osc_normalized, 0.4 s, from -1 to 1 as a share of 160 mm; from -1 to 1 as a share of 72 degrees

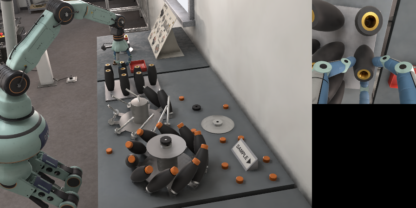R 438 380 120, -1 0 -100, 34 94 0, 35, tips 0 -26 146, 22 13 145, -22 14 146. Base. Camera 542 -1419 895, 3 86 -51, 99 -8 -7

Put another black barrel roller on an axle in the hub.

[-0.025, -0.082, 0.482, 0.085, -0.052, -0.078, 0.71, 0.000, -0.048, 0.026, 0.039, 0.020, 0.028, -0.039, 0.020, 0.029, 0.000, 0.000, 0.000]
